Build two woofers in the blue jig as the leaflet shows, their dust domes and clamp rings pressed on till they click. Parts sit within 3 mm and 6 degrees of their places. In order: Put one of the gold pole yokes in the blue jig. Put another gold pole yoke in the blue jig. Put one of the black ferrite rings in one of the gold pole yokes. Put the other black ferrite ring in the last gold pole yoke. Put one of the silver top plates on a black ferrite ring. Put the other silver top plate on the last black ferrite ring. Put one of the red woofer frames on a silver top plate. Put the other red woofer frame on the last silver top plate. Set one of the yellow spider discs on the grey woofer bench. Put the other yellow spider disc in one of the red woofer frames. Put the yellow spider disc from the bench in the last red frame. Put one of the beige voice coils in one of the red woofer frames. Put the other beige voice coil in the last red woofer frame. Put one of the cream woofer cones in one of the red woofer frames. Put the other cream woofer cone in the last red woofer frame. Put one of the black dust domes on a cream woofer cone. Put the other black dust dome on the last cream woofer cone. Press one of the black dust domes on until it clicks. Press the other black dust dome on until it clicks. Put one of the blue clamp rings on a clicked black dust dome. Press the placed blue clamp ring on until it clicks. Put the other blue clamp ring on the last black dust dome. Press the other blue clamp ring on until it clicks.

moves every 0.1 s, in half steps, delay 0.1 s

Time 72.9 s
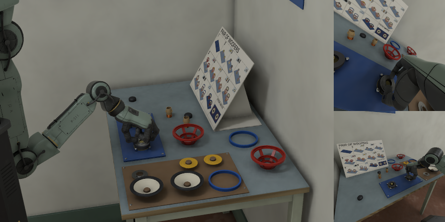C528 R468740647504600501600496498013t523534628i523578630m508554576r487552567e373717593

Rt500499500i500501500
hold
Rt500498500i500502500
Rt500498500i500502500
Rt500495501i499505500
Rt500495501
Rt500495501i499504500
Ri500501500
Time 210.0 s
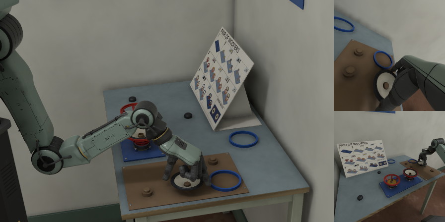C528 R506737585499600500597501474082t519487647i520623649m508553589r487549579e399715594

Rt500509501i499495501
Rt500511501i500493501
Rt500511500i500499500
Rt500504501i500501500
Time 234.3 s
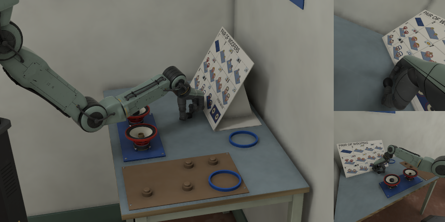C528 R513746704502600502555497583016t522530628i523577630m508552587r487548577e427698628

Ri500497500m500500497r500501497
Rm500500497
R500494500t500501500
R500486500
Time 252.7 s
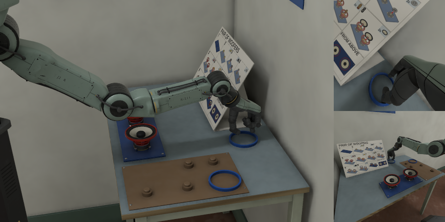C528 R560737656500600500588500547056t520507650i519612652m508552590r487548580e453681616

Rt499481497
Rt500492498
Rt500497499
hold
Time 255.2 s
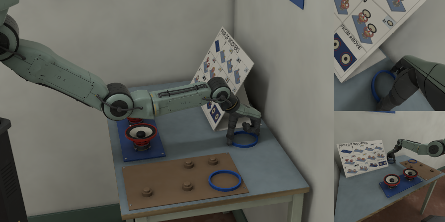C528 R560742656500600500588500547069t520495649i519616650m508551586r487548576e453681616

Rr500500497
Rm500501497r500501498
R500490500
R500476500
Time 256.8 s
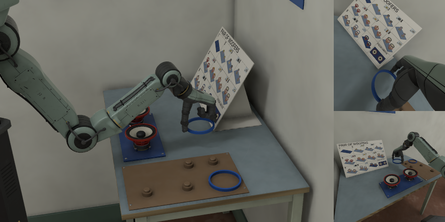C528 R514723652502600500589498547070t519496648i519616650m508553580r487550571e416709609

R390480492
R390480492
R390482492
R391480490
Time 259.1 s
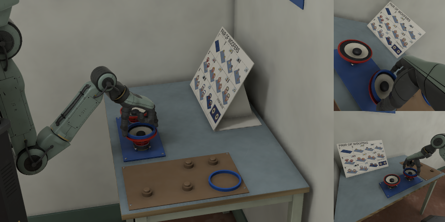C528 R468725648500600500588500547070t519496648i519616650m508553580r487550571e381717598

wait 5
R498500499
hold
hold
hold
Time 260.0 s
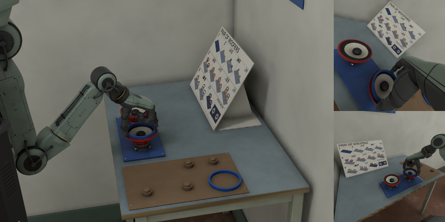C528 R467725648500600500588500547071t520495649i519617649m508553580r487550571e381717598

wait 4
Rt500503501i500497501
Rt500499500i500499500
Ri500501500
hold
Rt500499500i500501500
Ri500501500
Rt500495500i500505500m500500501
Rm500499505r500499504
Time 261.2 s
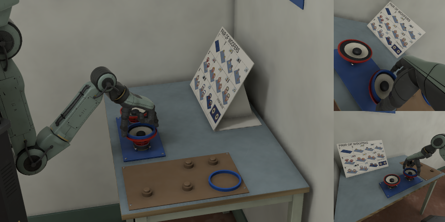C528 R467725648500600500588500547076t520492649i519620649m508553580r487550571e381717598

Rm500500507r500499506
Rm500500507r500499506
Rr500499504
Rm500500503r500499503
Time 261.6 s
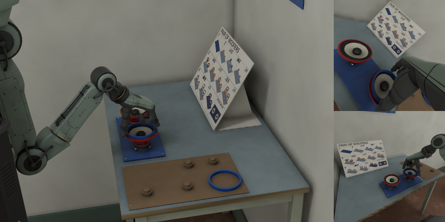C528 R467725648500600500588500547079t520489648i519623649m508552588r487549578e381717598

Ri500499500
hold
hold
hold
R500490500
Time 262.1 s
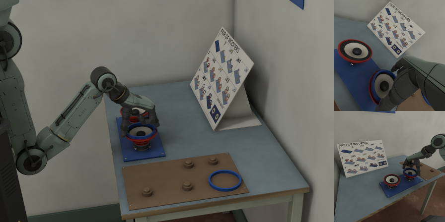C528 R467725648500600500588500547079t520489648i519622649m508552589r487548580e381717598

R500482500
R503482499
R505486496
hold
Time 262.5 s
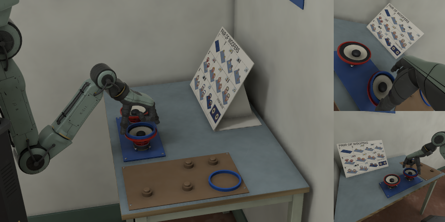C528 R468721648500600500588500547079t520489648i519622649m508552589r487548580e383717599

R501498498
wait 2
Rt499505500i500493501
Rt499509500i500489501
Rt500511500i500488500
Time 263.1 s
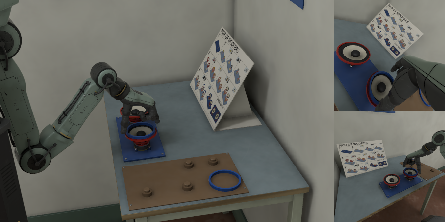C528 R468721648500600500588500547070t519495649i519615650m508552589r487548580e383717599

Rt500510500i500489500
Rt500510500i500490499
Rt500510499i500490493
Rt500510495i501490488
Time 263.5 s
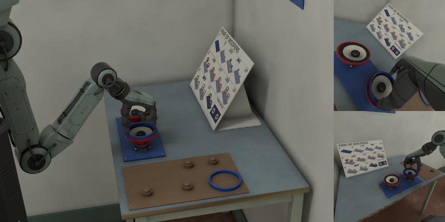C528 R468721648500600500588500547052t519506649i519602649m508552589r487548580e383717599

Rt501511487i502491484
Rt502511482i502491488
Ri501496493
Rt501504493i501498498
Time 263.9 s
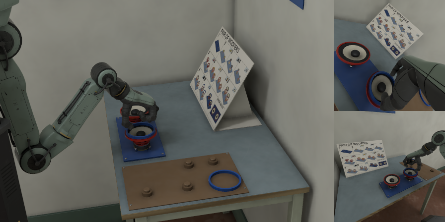C528 R468721648500600500588500547031t521521633i522589632m508552589r487548580e383717599

Rt500503497i500499499
Rt501508498i501494498m500500497r500500497
Rt500500499i500499500m499500500r500501500
Rt500502500i500497500r500501500
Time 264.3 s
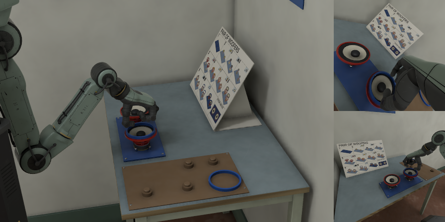C528 R468721648500600500588500547023t522526628i522585630m508552588r487549579e383717599

Rt500498501i500503501m500500502r500500502
Ri500502500
hold
Rt500499500
hold
R500504500
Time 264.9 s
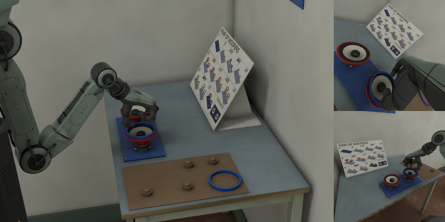C528 R468721648500600500588500547026t522525629i522587630m508552590r487548580e383717599

R500512500
R500520500
R500522500
R500520500
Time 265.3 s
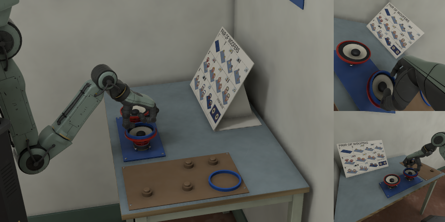C528 R468725648500600500588500547026t522525629i522587630m508552590r487548580e381717598

R500518500
R500518500
R500514500
R500508500
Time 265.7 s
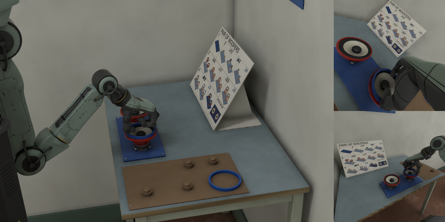C528 R468728648500600500588500547026t522525629i522587630m508552590r487548580e379718597

hold
hold
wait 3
R500512500i499501501
R500520500
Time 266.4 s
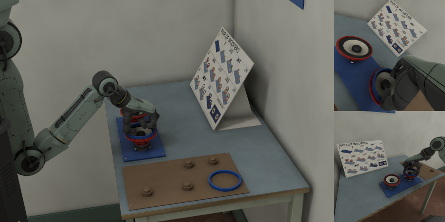C528 R468729648500600500588500547026t522525629i522587630m508552590r487548580e379718597

R498528499
R498536499
R500536500
hold
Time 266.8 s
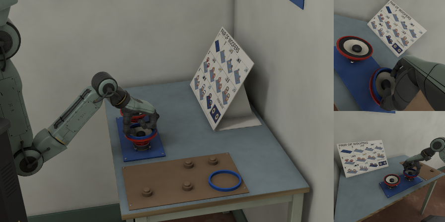C528 R468729648501600500588499547026t522525628i522588630m508552590r487548580e379717597

hold
R500526500
R500516500
R500508500t501499501
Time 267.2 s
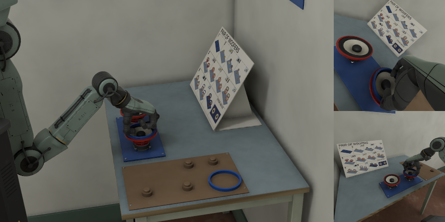C528 R468729648500600500588500547026t522525628i522588630m508552590r487548580e379718597

R498502499
R498500499
hold
Rt500499501
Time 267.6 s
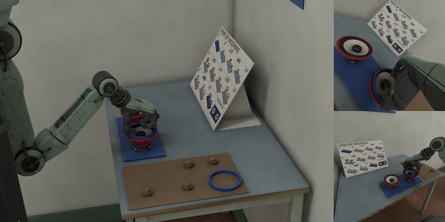C528 R468729648500600500588500547026t523525629i522588631m508552590r487548580e379718597

hold
hold
R500480500t499495502i499503502
R505460496t497491508i498508508
R525452480500504500500t497490512i498508511
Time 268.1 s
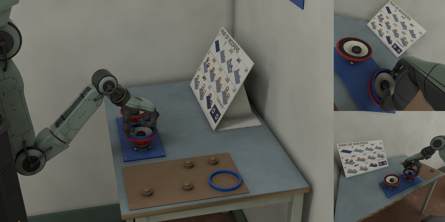C528 R468724647500600500588500547033t522520632i521592634m508552590r487548580e381717598

R549458463500508500500t497491514i498509514
R569478447500510500500t499492512i499508511
R581498436499514502500t501492506i500509506
R584508431499514502500t502492502i500510502
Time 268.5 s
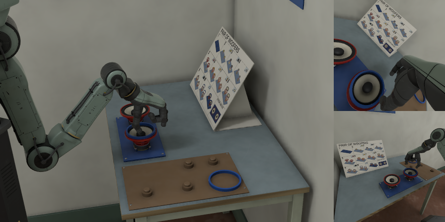C528 R482719636500600500592500540051t519508648i519605650m508552590r487548580e393716601

R584508431500514500500t503489500i501510500
R583508433499514497500t502488500i500511500
R583508433499514497500t499489500i501510499
R586508432498516499500t497489499i500510499
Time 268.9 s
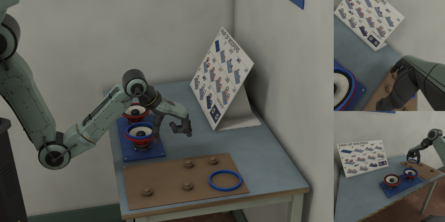C528 R503721619499600500596501528074t521493648i520620649m508552590r487548580e405714599

R586508432498516499500t498492499
R585508434499514497500
R585508434499514497500
R585508434498514499500
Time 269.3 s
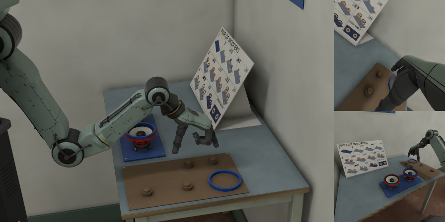C528 R519723606499600501598501519083t520487647i520625648m508552590r487548580e418709596

R583510435498514499500
R574518443498514496500
R557530454498510496500
R531544475499506497500
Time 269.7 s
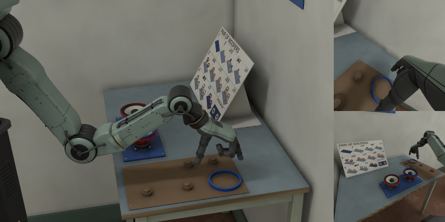C528 R535727593499600500599501510083t520487647i520625648m508552590r487548580e428704592

R513552492
R502544501
R498524503
R499510502
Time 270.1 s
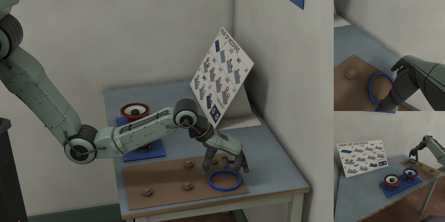C528 R537735592500600500600500509083t520487647i520625648m508552590r487548580e426705591

hold
hold
hold
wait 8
R500512500500506500500
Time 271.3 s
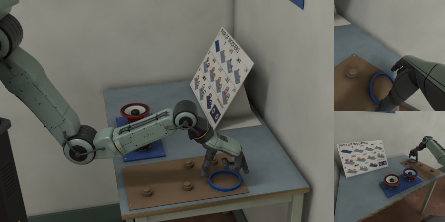C528 R537736592500600500600500509083t520487647i520625648m508552590r487548580e426705591

R499524502500510500500
R499526502
R500520500
R501512498
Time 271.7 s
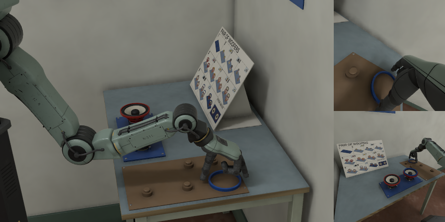C528 R537741592500600500600500504083t520487647i520625648m508552590r487548580e424706592

hold
hold
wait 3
Rt500503501i500491502
Rt500506501i500488502
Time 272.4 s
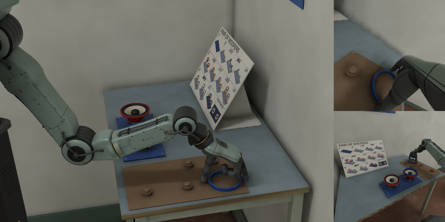C528 R537741592500600500600500504083t520487647i520625648m508552590r487548580e424706592

Rt500509501i500486501
Rt500510500i500495500
Rt500502500i500500501
Rt500505502i500495502m500500498r500500498
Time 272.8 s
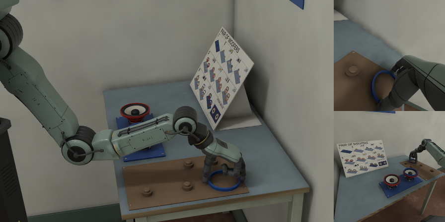C528 R537741592500600500600500504071t520494648i519615650m508552590r487548580e424706592

Rt500503502m500499496r500500496
Rt500505501i501493500
Rm500500496r500500496
Ri500495500m500500496r500500497
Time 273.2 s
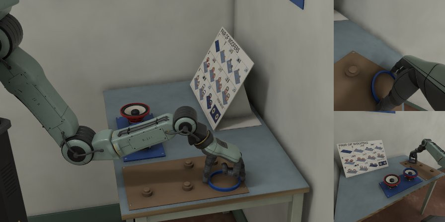C528 R537741592500600500600500504070t520493649i520613650m508552585r487549576e424706592

Rm500500496r500500497
R500496500m500500497r500501497
R500484500
R500466500
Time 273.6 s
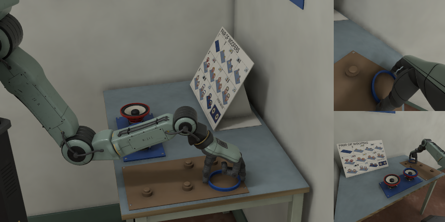C528 R537741592500600500600500504070t520493649i519613650m508552581r487549572e424706592

R500442500m500501499r500501499
R494424508
R480420527
R464432548499498502500
